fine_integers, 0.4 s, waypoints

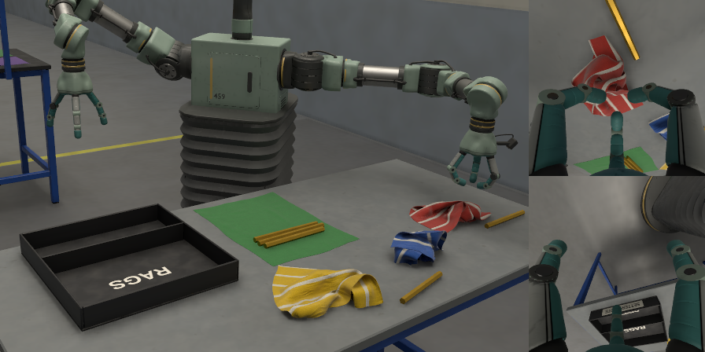R 414 -346 191, 0 0 -100, 0 100 0, 142, tips 0 -82 147, 71 41 147, -71 41 147. L 286 701 104, 0 -1 -100, 64 77 -1, 33, tips 0 24 133, 21 -12 133, -21 -12 133. Base. Camera 1883 512 655, -92 -21 -34, -24 97 4
41396,-34622,19053,-3,-31402,-18,14210,0,-8181,14668,7068,4079,14675,-7069,4080,14674,28604,70122,10366,10635,29534,-150,3282,0,2449,13272,2085,-1231,13284,-2129,-1218,13289,0,0,0

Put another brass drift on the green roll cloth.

41403,-34629,19045,-2,-31400,-42,14210,0,-8180,14669,7068,4079,14675,-7068,4080,14675,24810,80570,5546,10649,29565,-70,3201,0,2440,13328,2011,-1170,13272,-2068,-1241,13276,-5,1,0
